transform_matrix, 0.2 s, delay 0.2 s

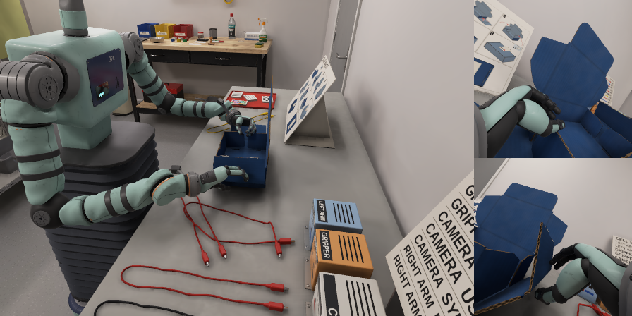R 498 -154 61, 57 52 -63, 73 2 68, 48, tips 13 9 104, 17 70 105, 3 70 105. L 491 142 75, 3 -98 -21, -99 0 -13, 10, tips 12 -28 104, 18 -51 105, 3 -51 105. Base. Camera 584 -822 532, -11 86 -50, 99 13 1
right matrix: -0.371 0.730 0.575 0.498 0.854 0.025 0.519 -0.154 0.365 0.683 -0.632 0.061; gripper: 0.048; thumb: 0.013 0.009 0.104; index: 0.017 0.070 0.105; middle: 0.003 0.070 0.105
left matrix: -0.122 -0.992 0.029 0.491 -0.207 -0.003 -0.978 0.142 0.971 -0.125 -0.205 0.075; gripper: 0.010; thumb: 0.012 -0.028 0.104; index: 0.018 -0.051 0.105; middle: 0.003 -0.051 0.105
base: 0.000 0.000 0.000

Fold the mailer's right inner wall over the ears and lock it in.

right matrix: -0.647 0.616 0.450 0.502 0.735 0.345 0.584 -0.123 0.205 0.709 -0.675 0.081; index: 0.017 0.069 0.105
left matrix: -0.111 -0.994 0.024 0.491 -0.203 -0.001 -0.979 0.140 0.973 -0.114 -0.201 0.068; gripper: 0.021; thumb: 0.005 -0.021 0.105; index: 0.018 -0.051 0.106; middle: 0.001 -0.057 0.107
